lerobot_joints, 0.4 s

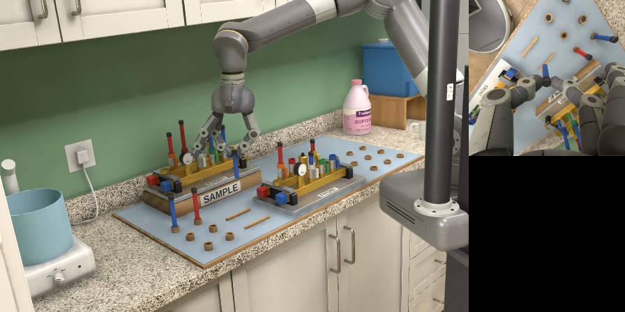R joints -18 28 56 92 -48 81 -10, 345 485 1106, 3 6 -100, 42 91 7, 9, tips 0 -18 175, 30 100 174, 0 15 178, -30 97 175. Torso joints 751. Camera -887 789 1502, 92 -23 -31, -27 -96 -9
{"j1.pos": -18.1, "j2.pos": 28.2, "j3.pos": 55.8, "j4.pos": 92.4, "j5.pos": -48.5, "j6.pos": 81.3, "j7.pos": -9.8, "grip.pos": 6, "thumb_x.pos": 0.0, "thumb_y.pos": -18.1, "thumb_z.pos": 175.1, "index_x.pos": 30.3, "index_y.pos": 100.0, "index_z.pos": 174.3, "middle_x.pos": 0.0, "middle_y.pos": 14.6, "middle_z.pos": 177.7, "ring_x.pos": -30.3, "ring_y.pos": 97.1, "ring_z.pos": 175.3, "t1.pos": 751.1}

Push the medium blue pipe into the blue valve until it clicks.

{"j1.pos": 0.5, "j2.pos": 17.3, "j3.pos": 60.1, "j4.pos": 103.4, "j5.pos": -37.6, "j6.pos": 76.2, "j7.pos": -22.1, "grip.pos": 0, "thumb_x.pos": 0.0, "thumb_y.pos": -2.1, "thumb_z.pos": 168.1, "index_x.pos": 30.3, "index_y.pos": 94.9, "index_z.pos": 176.0, "middle_x.pos": 0.0, "middle_y.pos": -11.4, "middle_z.pos": 164.7, "ring_x.pos": -30.3, "ring_y.pos": 94.3, "ring_z.pos": 176.6, "t1.pos": 751.1}
